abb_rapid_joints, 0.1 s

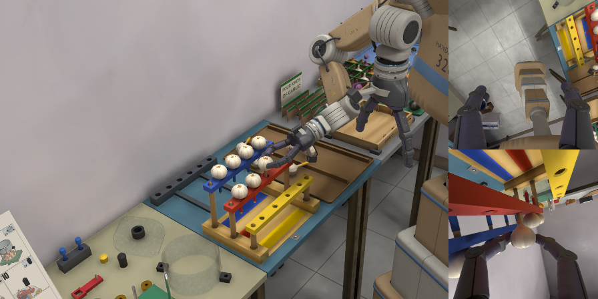R joints 38 47 -103 106 66 -38 -31, 477 -273 191, 96 6 -28, 1 97 24, 35, tips 0 -27 146, 0 25 146. L joints 133 0 -116 80 -73 46 -102, 399 92 430, 0 0 -100, 0 -100 0, 126, tips 0 75 146, 0 -74 147. Torso joints 633. Base. Camera 989 771 994, -29 -79 -54, -91 40 -8
T_ROB_R: MoveAbsJ [37.9,46.6,-103.3,105.8,65.8,-38.3,-31.3], vmax, fine, tool0;
T_ROB_R: g_MoveTo 35.4;
T_ROB_R: Set_thumb [0.0,-26.9,145.7];
T_ROB_R: Set_index [0.0,25.0,145.9];
T_ROB_L: MoveAbsJ [132.9,-0.2,-116.1,80.2,-72.7,46.3,-102.5], vmax, fine, tool0;
T_ROB_L: g_MoveTo 126.1;
T_ROB_L: Set_thumb [0.0,74.6,146.0];
T_ROB_L: Set_index [0.0,-74.0,146.6];
Set_torso [633.3];
Set_base [0.0,0.0,0.0];

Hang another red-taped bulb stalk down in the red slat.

T_ROB_R: MoveAbsJ [36.7,44.7,-104.1,100.8,65.2,-36.5,-28.1], vmax, fine, tool0;
T_ROB_R: g_MoveTo 20.8;
T_ROB_R: Set_thumb [0.0,-16.1,142.6];
T_ROB_R: Set_index [0.0,9.6,141.2];
T_ROB_L: MoveAbsJ [132.9,-0.3,-116.1,80.1,-72.7,46.3,-102.5], vmax, fine, tool0;
Set_base [-0.1,0.0,0.0];
